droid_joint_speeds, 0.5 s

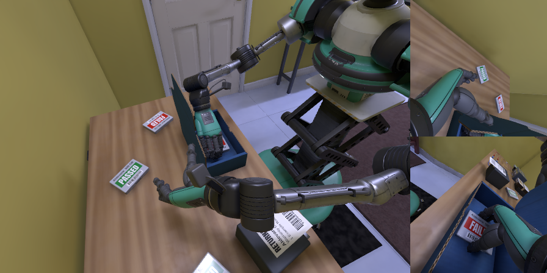R joints 64 15 -46 71 75 -81 -52, 562 1 18, 0 0 -100, 0 100 0, 77, tips 14 5 127, 21 94 127, 4 99 125, -13 101 122, -27 99 105. L joints 74 34 -45 57 99 -59 60, 718 152 175, 2 -98 -22, -82 -14 55, 96, tips 15 12 123, 21 -106 124, 4 -106 125, -13 -107 122, -28 -104 102. Torso joints 207. Base. Camera 721 427 552, -20 -65 -73, -93 35 -6

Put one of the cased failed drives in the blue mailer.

[-0.04, 0.33, 0.19, 0.74, -0.04, -0.16, 0.75, 0.14, -0.003, -0.021, -0.004, 0.000, 0.015, -0.001, 0.000, 0.016, 0.000, 0.000, 0.005, 0.000, 0.001, 0.003, -0.002, 0.00, 0.00, 0.00, 0.01, 0.00, 0.00, 0.00, 0.00, 0.000, 0.000, 0.000, 0.000, 0.000, 0.000, 0.000, 0.000, 0.000, 0.000, 0.000, 0.000, 0.000, 0.000, 0.000, 0.000, 0.000, 0.000, 0.000]
